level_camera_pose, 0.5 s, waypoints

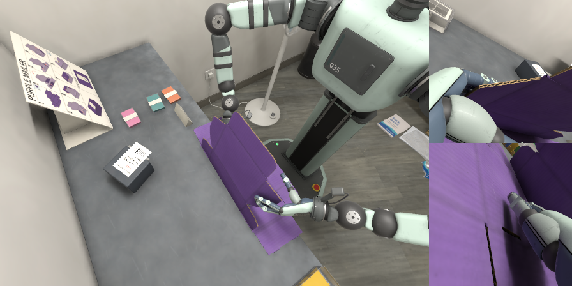R 68 764 402, -1 96 -27, -6 -27 -96, 26, tips 47 87 62, 23 121 81, 4 131 84, -15 122 82. L 164 576 189, -58 13 80, 77 -23 59, 81, tips 13 11 103, 18 -89 104, 3 -90 106, -11 -94 101. Base. Camera 1510, 0 86 50, 100 0 0
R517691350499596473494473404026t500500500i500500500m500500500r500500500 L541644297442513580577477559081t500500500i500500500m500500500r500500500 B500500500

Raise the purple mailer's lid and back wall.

R517694352500598480494480402010t499500500i500495506m497489510r498495504 L556654306442513581581493559081t500499500i500499500r501506502
